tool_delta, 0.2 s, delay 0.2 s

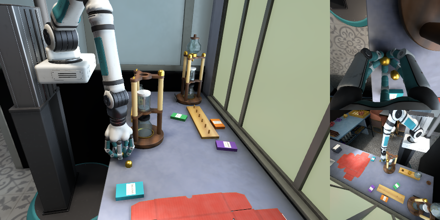R -164 516 635, 0 100 0, 74 0 -67, 23, tips 0 -19 147, 18 -6 147, 12 16 147, -12 16 147, -18 -6 146. Base. Camera 531, 2 43 90, 100 -4 0

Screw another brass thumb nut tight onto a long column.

R500500492500500500484t500512494i485505491m490486491r511487492l513505493 B500500500
